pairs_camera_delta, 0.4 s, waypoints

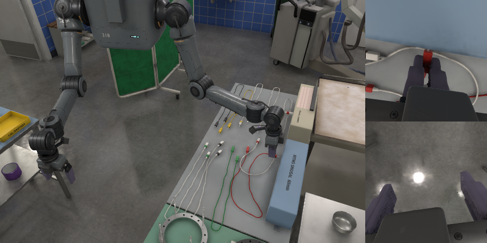R -495 228 1142, 3 76 64, -98 -10 17, 94. L 405 144 1274, 15 79 59, -42 59 -69, 11. Base. Camera 996, -3 -76 -65

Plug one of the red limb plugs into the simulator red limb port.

R: position x=+0 y=+0 z=+0 | L: position x=+2 y=-1 z=-1 rotation rx=+0.0 ry=+0.0 rz=-0.2 grip=-11 | base forward=+0 left=+0 turn_left=+0.0
